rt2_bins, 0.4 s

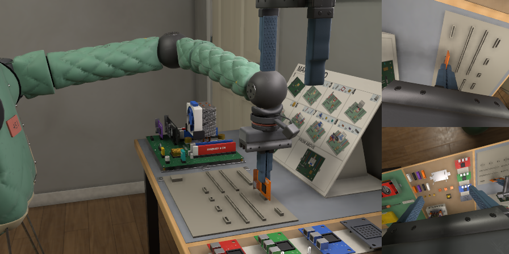R 576 -591 362, 0 0 -100, 0 100 0, 110. L 714 -244 55, 0 0 -100, -100 0 0, 1. Base. Camera 324 -1054 435, 25 93 -28, 96 -26 -2

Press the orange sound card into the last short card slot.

0 128 128 128 128 128 128 0 127 131 139 128 128 128 255 128 128 128
